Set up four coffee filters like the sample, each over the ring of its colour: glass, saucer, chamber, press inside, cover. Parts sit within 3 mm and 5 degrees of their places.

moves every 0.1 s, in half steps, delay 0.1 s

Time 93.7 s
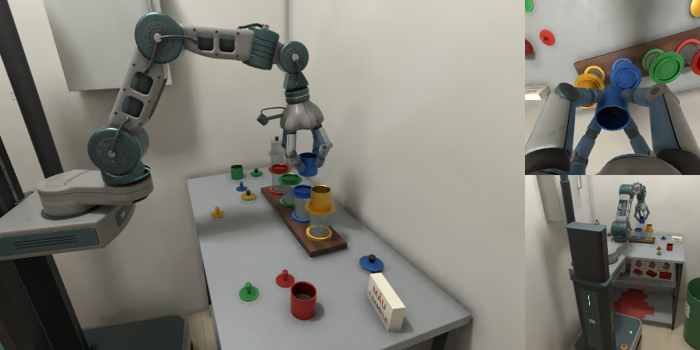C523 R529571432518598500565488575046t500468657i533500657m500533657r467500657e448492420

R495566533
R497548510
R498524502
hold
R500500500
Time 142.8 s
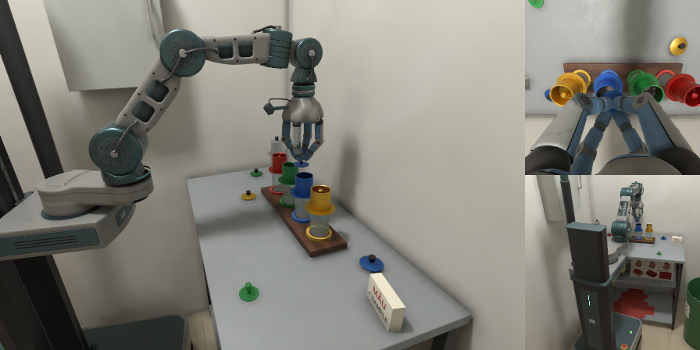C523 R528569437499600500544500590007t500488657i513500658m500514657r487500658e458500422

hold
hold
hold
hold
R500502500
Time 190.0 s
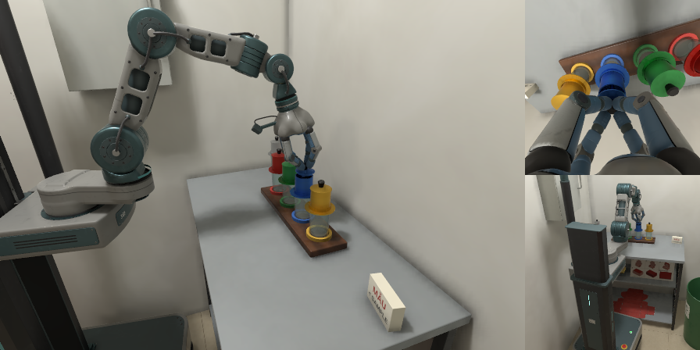C523 R528572437528596501564481575011t500486657i513500657m500516657r483500657e443489421

R498502500m498486493
R496506500502500502500m498486493
R496508500m498486493
R498510498m498486493
R500512498m497486493
R500512500t499508496m497486492
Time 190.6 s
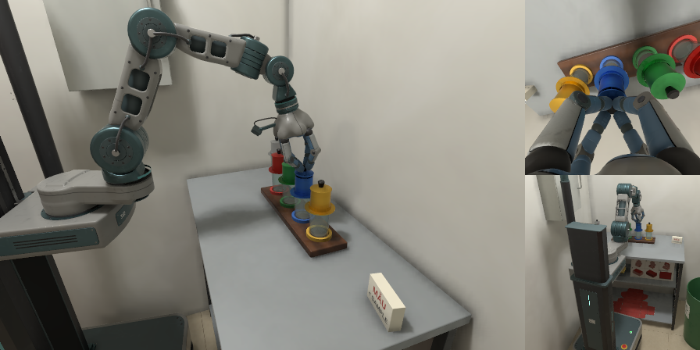C523 R528574437527596502564480574011t500486657i513500657m500516657r483500657e443489421

R500512500t499508496m497486492
R500510500t499508496m497486492
R500500500t499508496m497487493
Rt499508496m497487493
R500500500t499508496m497487493
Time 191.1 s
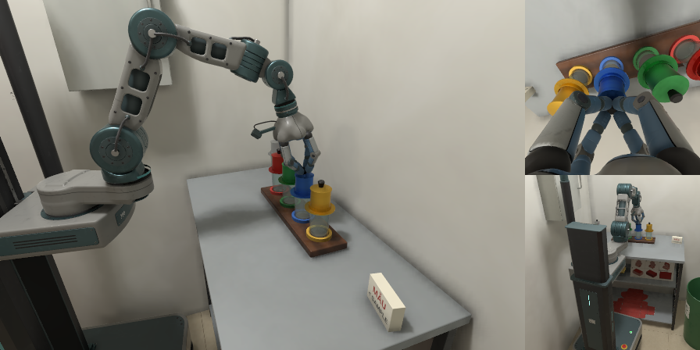C523 R528575437527596502564480574011t500486657i513500657m500516656r483500657e443489421

Rt499508496m497487493
Rt499508496m497487493
Rt499508496m497487493
Rt499507497i489500494m498489494r513500493
Rt500503499i496500498m499495498r506500498
Rt500499500i501500500m500501500r499500500
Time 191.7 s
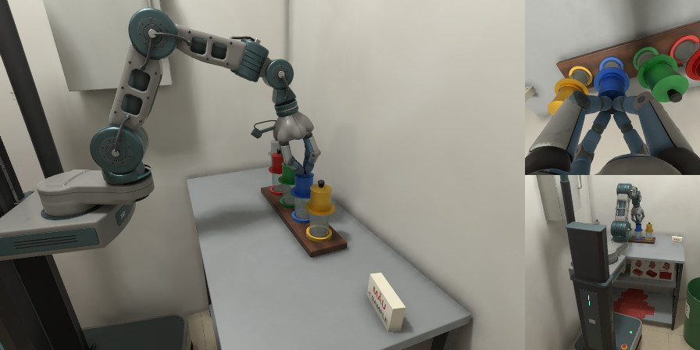C523 R528575437527596502564480574011t500486657i513500657m500516656r482500657e443489421

Rt500497500i503500500m500503500r497500500
Rt500495500i504500500m500504500r495500500
Rt500484500i517500500m500515500r485500500
Rt500479500i527500500m500526500r474500500
Rt500476500i532500500m500530500r471500500
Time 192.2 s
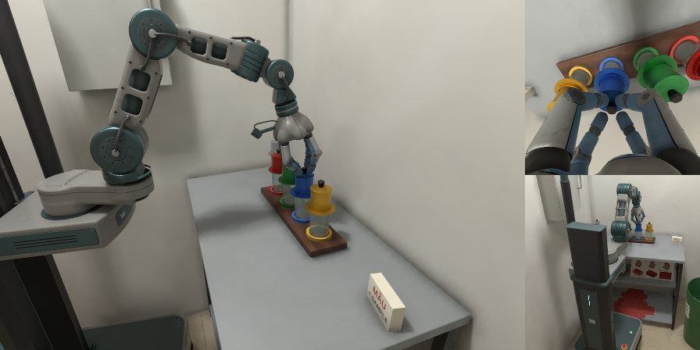C523 R528575437527596502564480574041t500470657i529500658m500530657r468500658e443490421

Rt500478500m500521500r481500500
hold
Rt500493500r497500500
hold
hold
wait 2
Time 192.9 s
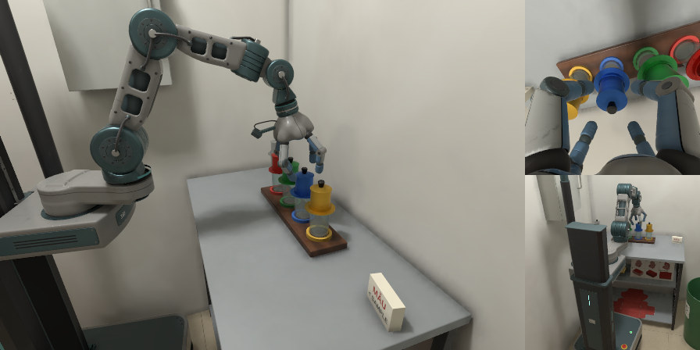C523 R528575437527596502564480574083t500449657i551500657m500551657r449500658e443490421

hold
R500498500
R500486500
R498468498
R488452479
R476442454
R466444429
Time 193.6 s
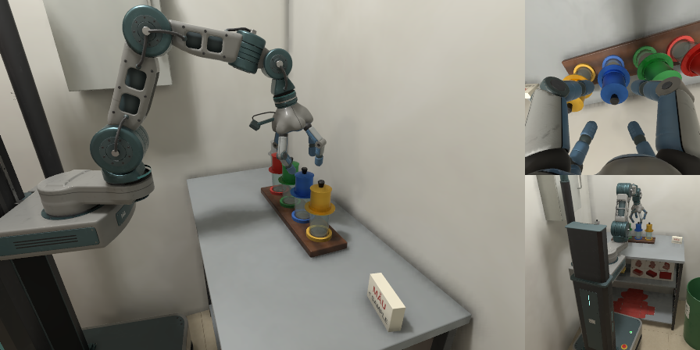C523 R525566432527596502564480574083t500449657i552500657m500551657r449500658e438487418

R459450417
R457456413
R457462417
R466480435
R478498458
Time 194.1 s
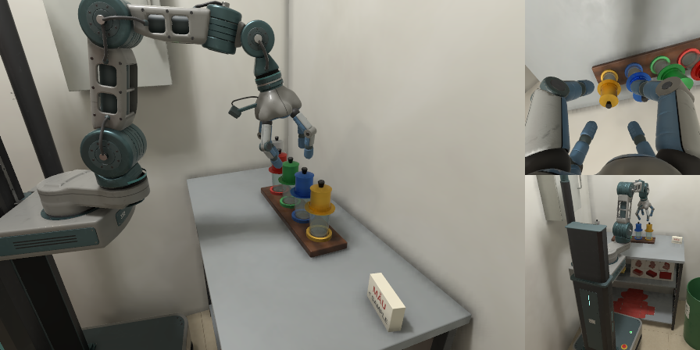C523 R515556411527596502564480574083t500449657i552500657m500551657r449500658e426484408

R490506479
hold
hold
hold
hold
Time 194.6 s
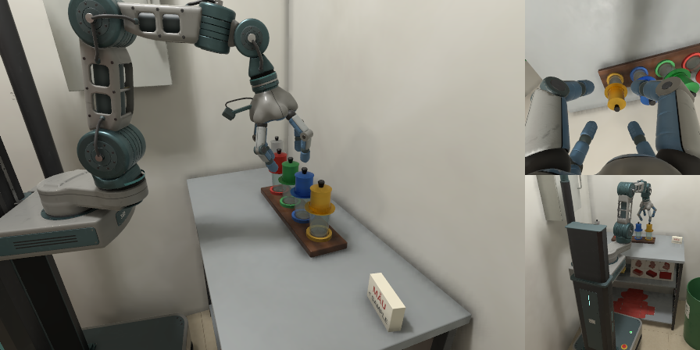C523 R514556409527596502564480574083t500449657i552500657m500551657r449500658e425483407

hold
hold
hold
hold
hold
